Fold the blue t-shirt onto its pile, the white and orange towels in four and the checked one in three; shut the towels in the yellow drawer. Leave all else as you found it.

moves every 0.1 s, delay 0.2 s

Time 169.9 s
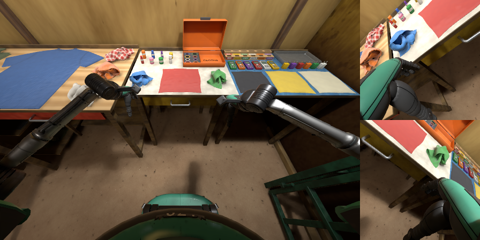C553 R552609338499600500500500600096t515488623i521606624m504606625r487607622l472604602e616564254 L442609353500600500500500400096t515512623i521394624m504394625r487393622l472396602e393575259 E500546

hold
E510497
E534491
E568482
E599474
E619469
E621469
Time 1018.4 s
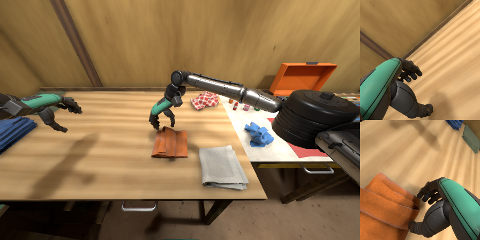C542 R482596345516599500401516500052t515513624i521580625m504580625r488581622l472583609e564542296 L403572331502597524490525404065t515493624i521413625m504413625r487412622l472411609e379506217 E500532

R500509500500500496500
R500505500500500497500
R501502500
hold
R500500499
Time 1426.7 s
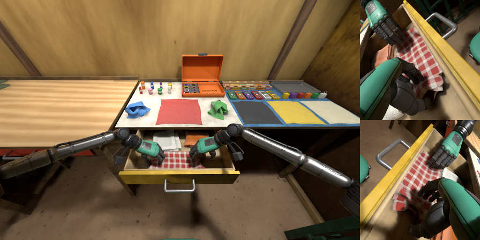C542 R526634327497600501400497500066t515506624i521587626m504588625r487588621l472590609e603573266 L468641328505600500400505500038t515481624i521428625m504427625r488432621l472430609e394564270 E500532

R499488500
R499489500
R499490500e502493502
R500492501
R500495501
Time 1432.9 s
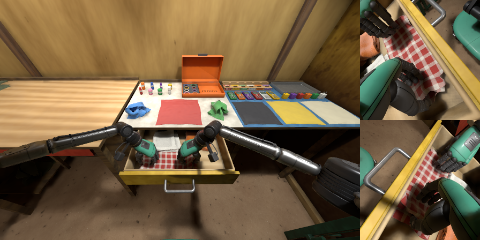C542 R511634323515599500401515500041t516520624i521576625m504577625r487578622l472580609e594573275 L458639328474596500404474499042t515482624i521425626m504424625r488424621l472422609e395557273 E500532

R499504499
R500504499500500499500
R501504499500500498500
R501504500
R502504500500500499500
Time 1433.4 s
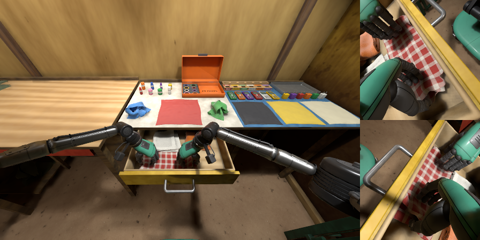C542 R511636323518598500402518500046t515516625i521577626m504577626r487578622l472580609e592573275 L458639328474596500404474499042t515482624i521425626m504424625r488424621l472422609e395557273 E500532

R503503500
R505502500
R505502500
R505502500
R506502500
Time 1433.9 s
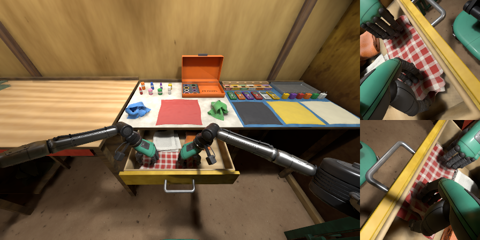C542 R513638323520598500402520500046t515516625i521577626m504577626r487578622l472580609e592574275 L458639328474596500404474499042t515482624i521425626m504424625r488424621l472422609e395557273 E500532

R507501500
R507501500 Li501498499
R507501500
R507500500
R507500500
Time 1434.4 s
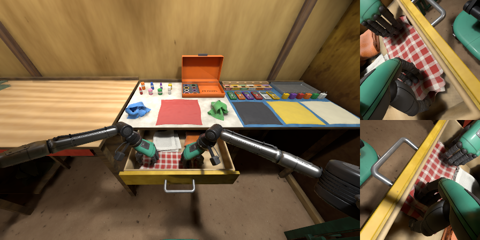C542 R516639323520598500402520500046t515516625i521578626m504577626r487578622l472580609e594574274 L458639328474596500404474499043t515482624i521424625m504424625r488424621l472422609e395557273 E500532

R508500500 Li500499501
R508500500
R508500500
R507500500 Lm500500501
R508499500
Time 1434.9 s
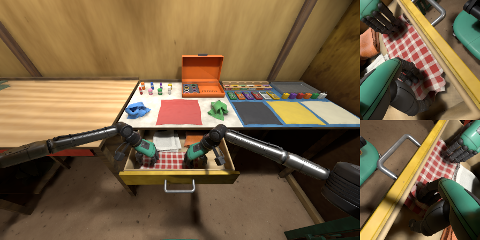C542 R520639323520598500402520500046t515516625i521578626m504577626r487578622l472580609e597573272 L458639328474596500404474499043t515482624i521424625m504424625r488424621l472422609e395557273 E500532

R508499500i500499500
R508499500i500498499m499499499
R507499500 Lm500500499
R507499500
R507498500i500498500e505495500
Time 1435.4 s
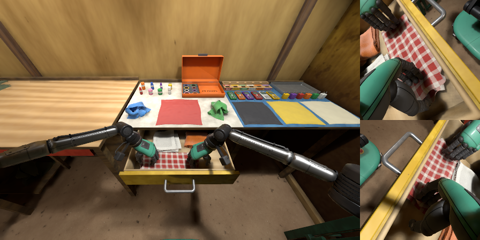C542 R524639323519598500402519500047t515516625i521578625m504578625r487578622l472580609e599572270 L458639328474597500403474499043t515482624i521424625m504424626r488424621l472422609e395557273 E500532

R507498500i500498500 Li499500501
R506497500
R505496500i500501500
R504495500
R504495501
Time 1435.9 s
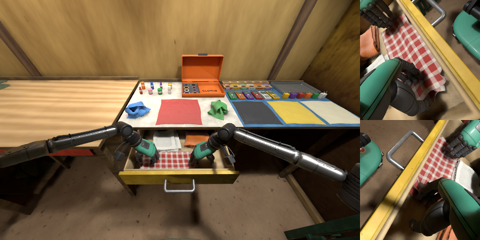C542 R528637322520598500402520500045t515516625i521576625m504577625r487578622l472580609e602570269 L458639328474597500403474499042t515482624i521425626m504424625r488424621l472422609e394557273 E500532

R504495501
R504495501
R504494501 Li500499499
R503493501
R502493501
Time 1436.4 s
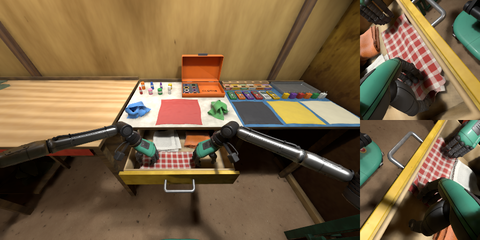C542 R530635323520598500402520500046t515516625i521577625m504577625r487578622l472580609e603569269 L458639328474597500403474499042t515482624i521425626m504424625r488424621l472422609e394557273 E500532

R502494500 L500501500
R502494500 Li501499500
R502494501
R502495501
Li500499501
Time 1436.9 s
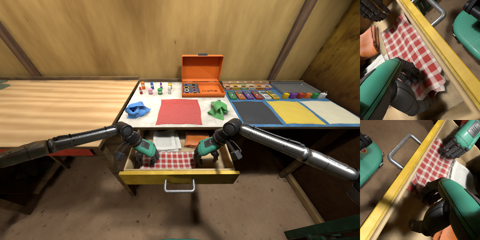C542 R531631323520598500402520500046t515516625i521577625m504577625r487578622l472580609e605567268 L458639328474596500404474499043t515482624i521424625m504424625r488424621l472422609e395557273 E500532

R500499500
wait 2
L500499500
L500496499
R500499500 L500492499
L499487500
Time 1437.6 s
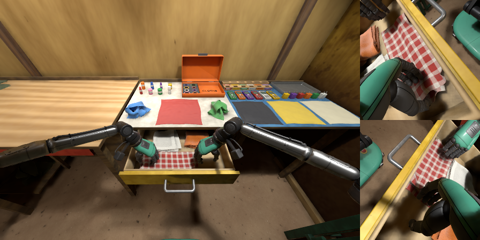C542 R532630323520598500402520500046t515516625i521577625m504577625r487578622l472580609e605567268 L458639328474596500404474499043t515482624i521424626m504424625r488424621l472422609e395557273 E500532

L499484500i500501499
L500482499
L500482499i500501500
L499482500
L499482499
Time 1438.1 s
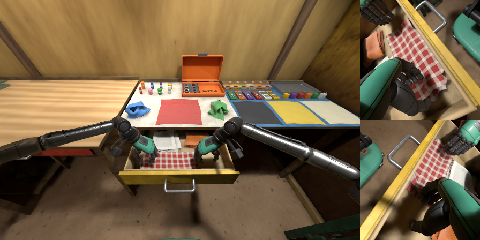C542 R532630323520598500402520500046t515516625i521577625m504577625r487578622l472580609e605567268 L457631328474596500404474499042t515482624i521424625m504424625r488424621l472422609e393555272 E500532

L499482499
L500482499
L499482499e498490500
L499482499
L499482499
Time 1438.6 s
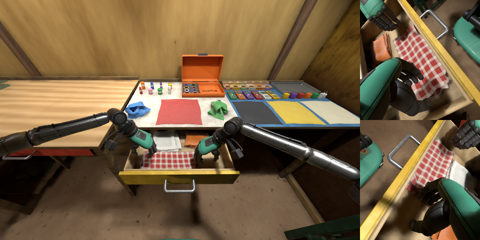C542 R532630323520598500402520500046t515516625i521577625m504577625r487578622l472580609e605567268 L457622327474596500404474499042t515482624i521424626m504424625r488424621l472422609e391551271 E500532

L499484499
L499486499
L499490499
L500493500
L500496500
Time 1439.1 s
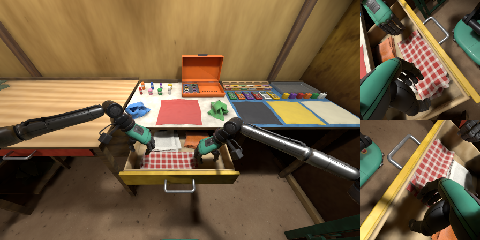C542 R532630323520598500402520500046t515516625i521577625m504577625r487578622l472580609e605567268 L456614327474596500404474499042t515482624i521424626m504424625r488424621l472422609e389548270 E500532

hold
hold
hold
R500497500t500501500r500497500l500497500
R500494500500501501500t500508499i500497500m501499500
R500490500500501503500t500502500i500499501r500498500
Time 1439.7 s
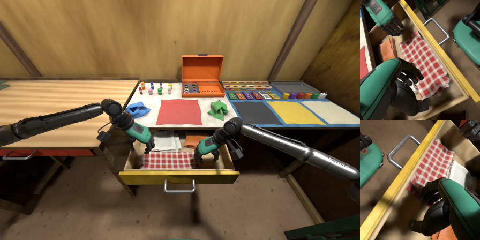C542 R532630323520598500402520500046t515516625i521577625m504577625r487578622l472580609e605567268 L456612327474596500404474499042t515482624i521424626m504424625r488424621l472422609e389547270 E500532

R501487500500501504500t500505499i500498500r500499500
R501483499500502504500t501512498i500493499m500496500
R501481500501502505500t500501500i500498500m499500500
R500480500501502505500t499496500m500499500
R501481499500502505500t499492501
